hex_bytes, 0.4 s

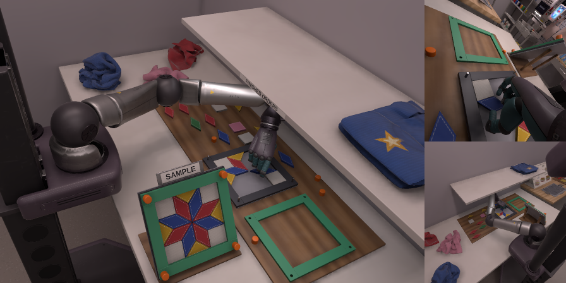R 221 831 870, 1 100 -2, -31 -1 -95, 22, tips 16 21 106, 17 72 108, 6 44 71, -10 40 63, -22 39 57. Base. Camera 851, 4 64 77, 100 -7 0

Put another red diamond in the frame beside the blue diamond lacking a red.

722756697801807644C0D8027F08047FE80D7FD8008008008017FE81C80C7FF80D800800800
